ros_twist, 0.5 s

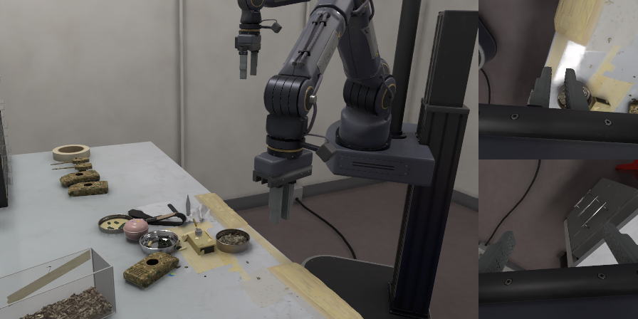R 439 77 279, 0 0 -100, 0 100 0, 110. L 197 686 90, 0 0 -100, 51 86 0, 16. Camera 72 1397 426, 27 -91 -31, -96 -29 3

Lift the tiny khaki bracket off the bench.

right_twist: {linear: {x: 0.000, y: 0.000, z: 0.000}, angular: {x: 0.00, y: 0.00, z: 0.00}}
right_gripper: {position: 0.110}
left_twist: {linear: {x: 0.012, y: 0.038, z: -0.012}, angular: {x: 0.00, y: 0.00, z: 0.00}}
left_gripper: {position: 0.016}
